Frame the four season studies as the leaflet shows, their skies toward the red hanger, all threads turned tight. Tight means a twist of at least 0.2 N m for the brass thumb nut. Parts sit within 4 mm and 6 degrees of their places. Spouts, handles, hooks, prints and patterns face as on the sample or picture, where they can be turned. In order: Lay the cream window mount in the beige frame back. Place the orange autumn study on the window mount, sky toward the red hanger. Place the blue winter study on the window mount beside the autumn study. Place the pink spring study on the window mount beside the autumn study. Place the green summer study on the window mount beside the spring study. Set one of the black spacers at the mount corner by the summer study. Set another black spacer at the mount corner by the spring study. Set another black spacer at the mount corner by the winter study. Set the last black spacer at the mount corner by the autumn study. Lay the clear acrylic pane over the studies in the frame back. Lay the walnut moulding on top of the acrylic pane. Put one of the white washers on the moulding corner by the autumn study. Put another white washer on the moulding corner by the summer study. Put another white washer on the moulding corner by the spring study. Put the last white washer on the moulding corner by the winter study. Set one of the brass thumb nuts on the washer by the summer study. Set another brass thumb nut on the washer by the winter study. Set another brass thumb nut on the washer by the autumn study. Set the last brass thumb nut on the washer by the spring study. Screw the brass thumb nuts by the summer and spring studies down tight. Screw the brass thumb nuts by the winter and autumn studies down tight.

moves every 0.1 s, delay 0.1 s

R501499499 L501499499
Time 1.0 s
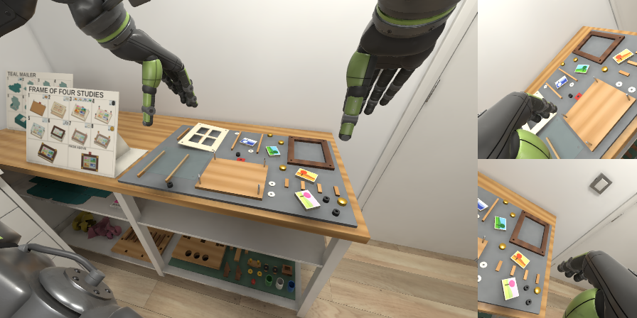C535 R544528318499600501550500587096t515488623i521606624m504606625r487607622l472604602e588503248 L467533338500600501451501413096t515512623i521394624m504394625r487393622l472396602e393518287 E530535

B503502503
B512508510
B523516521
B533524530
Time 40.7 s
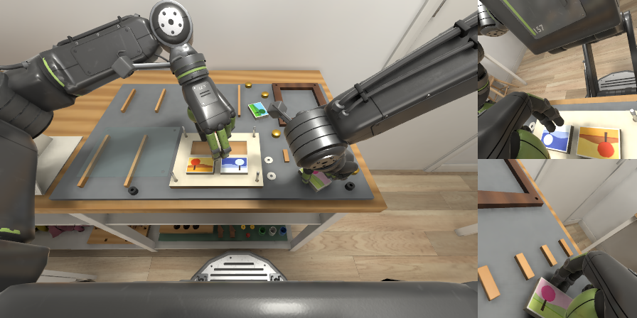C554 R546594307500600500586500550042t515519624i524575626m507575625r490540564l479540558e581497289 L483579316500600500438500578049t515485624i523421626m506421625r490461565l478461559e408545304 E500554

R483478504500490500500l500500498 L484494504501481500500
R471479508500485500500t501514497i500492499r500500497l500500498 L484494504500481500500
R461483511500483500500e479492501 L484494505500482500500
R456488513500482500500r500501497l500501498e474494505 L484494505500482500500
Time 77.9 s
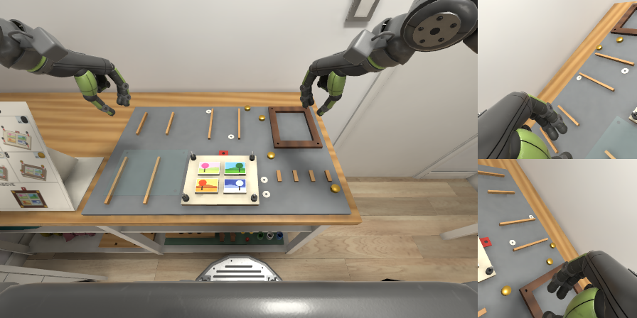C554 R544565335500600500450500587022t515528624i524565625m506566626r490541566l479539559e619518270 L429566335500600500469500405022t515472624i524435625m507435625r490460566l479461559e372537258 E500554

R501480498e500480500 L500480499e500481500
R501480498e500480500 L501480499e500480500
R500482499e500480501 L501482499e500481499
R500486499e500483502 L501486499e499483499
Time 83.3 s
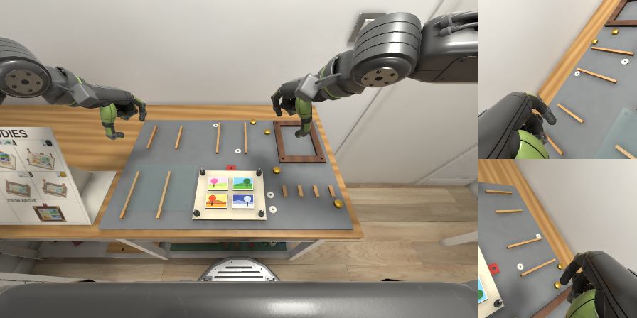C554 R529575331499600501448499586038t515508619i516579612m506544574r490541566l479539559e610513279 L429584336498600497459496409037t516488615i515416618m506457574r490460566l479461559e371542258 E500554

R455523484502498502500t501511496i501495500e462498532 L501551502498509501500t500493498i501510498
R456522485501498502500t502510499i501495500e459502533 L502550502499509501500i500505500
R456522484501498501500t500500499i500498499e456506532 L502549502499509501500i501504500
R455522484502498501500t499496500i500498500e453510531 L502547502498509501500i500502500
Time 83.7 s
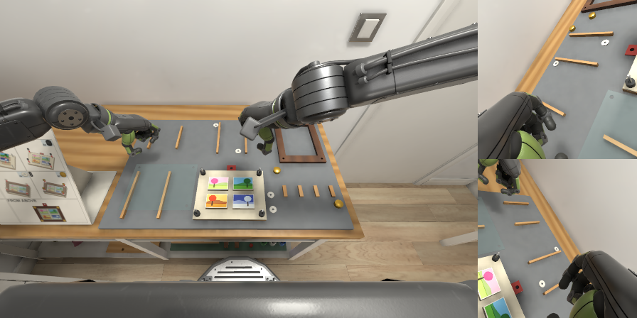C554 R507586323497600503445496583019t517523606i517570608m506544574r490541566l479539559e593511293 L430610337496600494446493416018t517477606i517431608m506457574r490460566l479461559e372546262 E500554

R456523484502498502500t500499500i500499500e451513527 L501541501498507501500t500499500
R455523484502498502500 L501530501499505500500t500501500
R456523485502498501500t501504500i500499500 L501519500500503500500t501497499i501504499m500500499r500499498l500500499
R456522484502498501500t500501500i500498500 Lt501500500i500501500m500499500r500499500l500500501
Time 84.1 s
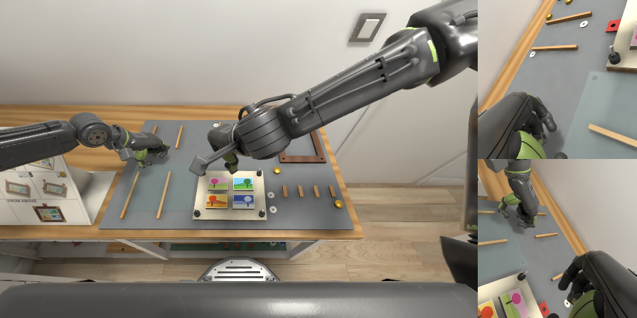C554 R487597317496600505443493582019t517522606i517568608m506544574r490541566l479539559e572516304 L430628338494599492437490423016t516476606i517432608m506457574r490460566l479461559e375551268 E500554

R456522484502498502500t500503499i501496499m500500499r500500499l500500499e449522512 L502501499t500497499i500503499m500500499r500500499l500501500
R456523484501498502500t500501500i500499500m500500501r500500501l500500501e452528509 L502498499t500499500i499498500m500500501r500500501l500500501
R456524484501497501500t500502500i500501500m500500501l500500501e458543509
R456524484502497501500m500500501e464557508 Lt500500501
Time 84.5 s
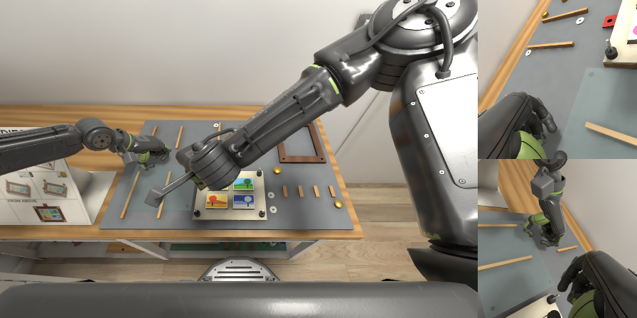C554 R470606311494600507441491580015t517525606i518566607m506544574r490541565l479539559e550526310 L430631338494599492437490423014t517474606i517434607m506457573r490460565l479461559e375551269 E500554

R456524485502498502500e466563503
R456524485502498502500l500500499e467563496
R457524484502498502500e467561489 Le500498502
R460524484502498502500e471560484
